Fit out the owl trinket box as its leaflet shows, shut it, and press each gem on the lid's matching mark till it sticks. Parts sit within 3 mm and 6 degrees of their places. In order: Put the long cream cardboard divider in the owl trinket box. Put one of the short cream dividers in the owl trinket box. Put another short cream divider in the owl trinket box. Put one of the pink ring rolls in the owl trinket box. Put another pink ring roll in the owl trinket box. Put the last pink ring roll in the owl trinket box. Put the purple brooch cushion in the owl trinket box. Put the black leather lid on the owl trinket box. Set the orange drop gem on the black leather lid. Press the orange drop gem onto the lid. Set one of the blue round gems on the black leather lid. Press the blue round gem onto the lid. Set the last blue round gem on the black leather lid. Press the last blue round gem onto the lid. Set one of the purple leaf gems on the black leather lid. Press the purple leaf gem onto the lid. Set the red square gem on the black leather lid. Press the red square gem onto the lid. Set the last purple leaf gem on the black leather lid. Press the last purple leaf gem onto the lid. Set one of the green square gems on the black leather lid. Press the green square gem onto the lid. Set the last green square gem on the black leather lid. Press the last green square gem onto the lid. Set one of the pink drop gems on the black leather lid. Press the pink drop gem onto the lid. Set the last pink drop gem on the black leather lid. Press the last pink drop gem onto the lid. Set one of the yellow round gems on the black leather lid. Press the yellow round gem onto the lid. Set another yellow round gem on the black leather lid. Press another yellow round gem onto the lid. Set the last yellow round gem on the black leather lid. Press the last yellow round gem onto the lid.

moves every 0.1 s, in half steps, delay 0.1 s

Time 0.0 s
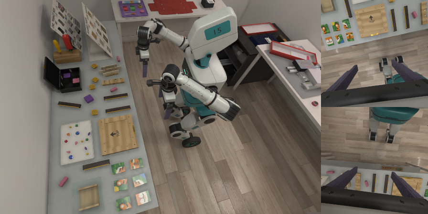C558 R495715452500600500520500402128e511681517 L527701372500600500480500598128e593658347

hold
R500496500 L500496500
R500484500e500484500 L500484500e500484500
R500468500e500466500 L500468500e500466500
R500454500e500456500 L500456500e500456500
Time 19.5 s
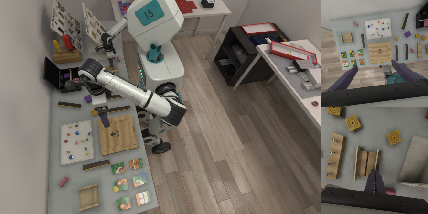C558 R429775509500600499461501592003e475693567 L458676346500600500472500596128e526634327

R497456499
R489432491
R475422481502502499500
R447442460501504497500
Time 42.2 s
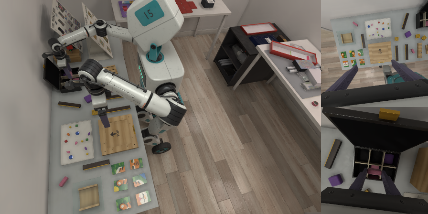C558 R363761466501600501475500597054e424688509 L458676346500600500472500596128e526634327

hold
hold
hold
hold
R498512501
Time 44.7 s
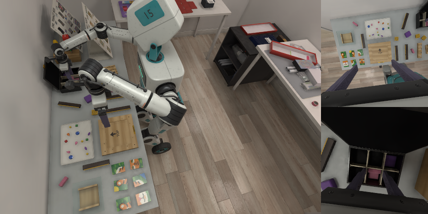C558 R362768467500600500474500597063e424692509 L458676346500600500472500596128e526634327

R568468489500450500500
R590484486500432500500e519482559
R602494484501424497500e522486556
R608500484501422497500e519494546
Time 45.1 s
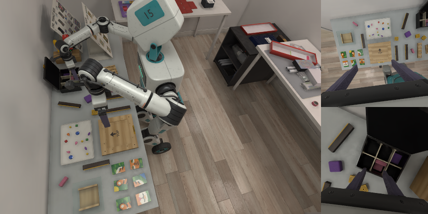C558 R375761465499600500444500583063e427687519 L458676346500600500472500596128e526634327

R608500482501422497500e516498537
R606500483499422498500e517496532
R606502483499422496500
R608502482501420496500
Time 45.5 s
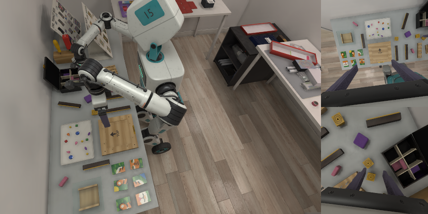C558 R398761461499600500407499537063e431686529 L458676346500600500472500596128e526634327

R608500482501420497500
R608500482499422498500
R604500483499424498500
R596506486501430497500e494494487
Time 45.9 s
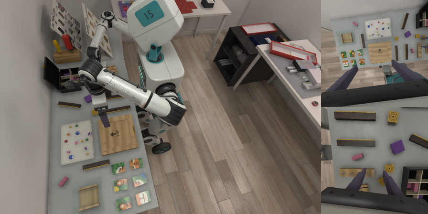C558 R421761457499600500402499479063e432686531 L458676346500600500472500596128e526634327

R582512488501440497500
R549522490501462497500
R520532496499486498500
R506524500
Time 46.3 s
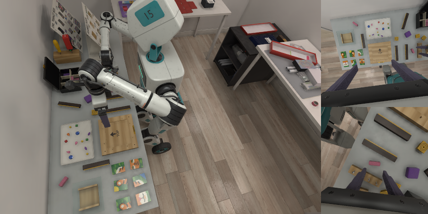C558 R438763455499600500420500440063e431686528 L458676346500600500472500596128e526634327

R500508500499500498500
hold
hold
R509516489500500500503
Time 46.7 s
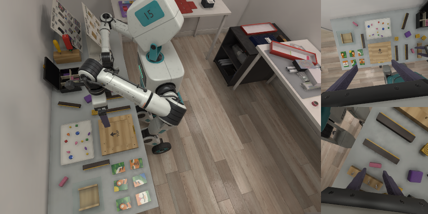C558 R438766455500600500421500439063e431688528 L458676346500600500472500596128e526634327

R516532478
R513538481
R506536492
R501524497
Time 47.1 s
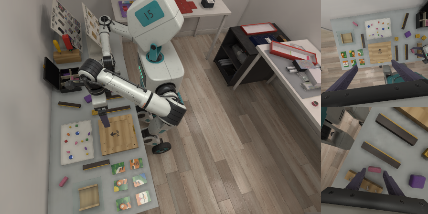C558 R441772451500600500421500439066e428691524 L458676346500600500472500596128e526634327

hold
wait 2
R500500500500500500481
hold
hold
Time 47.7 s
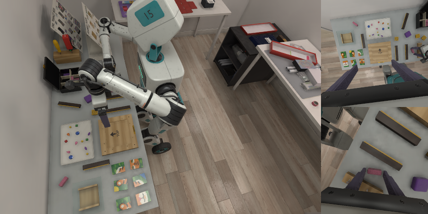C558 R441775451500600500421500439066e428693523 L458676346500600500472500596128e526634327

hold
hold
hold
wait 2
R500476500500500500504
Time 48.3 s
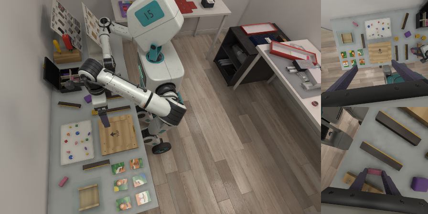C558 R441775451500600500421500439054e428693523 L458676346500600500472500596128e526634327

R498448501500502500500
R486424502500512500500
R465416509500526500500
R434440517502550499500e513466521
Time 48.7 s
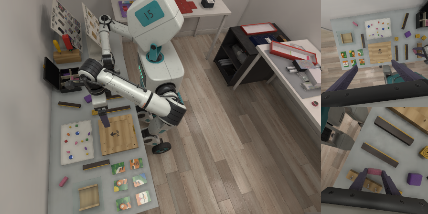C558 R440765451500600500419500442054e429688525 L458676346500600500472500596128e526634327

R406472522502570499500
R392490524500580500500
R390498525500582500500
R393500526501582502500
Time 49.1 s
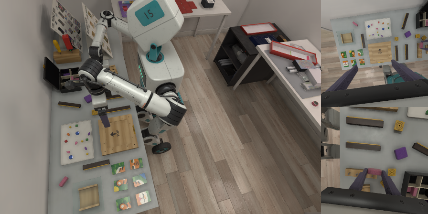C558 R421756455501600500401501486054e431684529 L458676346500600500472500596128e526634327

R393502526501582504500
R390502525501582504500e494494487
R390502525501582502500
R390500525501582502500
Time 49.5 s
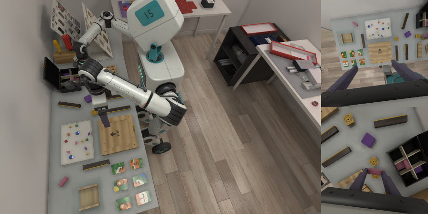C558 R398756461501600500412501547054e431684528 L458676346500600500472500596128e526634327

R392502524501582504500
R400504522501576504500
R414508519501564504500
R445522513501540504500
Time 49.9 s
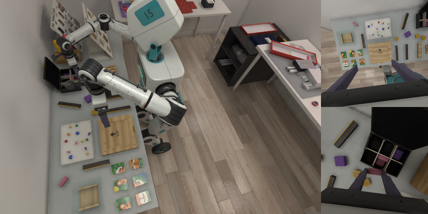C558 R375756466501600499455501589054e427685520 L458676346500600500472500596128e526634327

R475534506501518502500
R492526501
hold
R499500498501500502500
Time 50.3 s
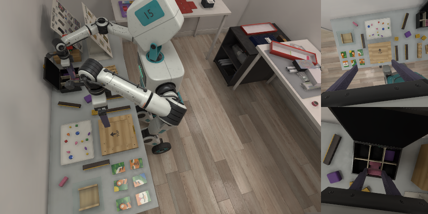C558 R367761468501600500473501596054e425688515 L458676346500600500472500596128e526634327

R500500500
hold
R500502500
R500512500
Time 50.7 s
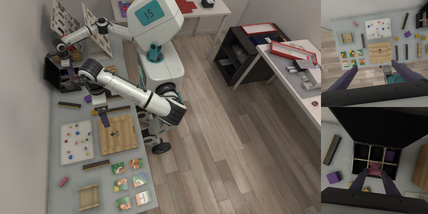C558 R367762468500600500473500596054e425688515 L458676346500600500472500596128e526634327

R500522500
R500528500
R500526500
R500524500
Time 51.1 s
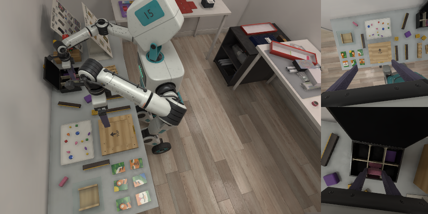C558 R367766468500600500473500596054e425690515 L458676346500600500472500596128e526634327

R500522500
R500514500
hold
hold
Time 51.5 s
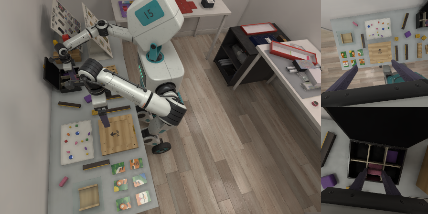C558 R367770468500600500473500596054e425692515 L458676346500600500472500596128e526634327

R500500500500500500514
R500500500500500500509
hold
hold
hold
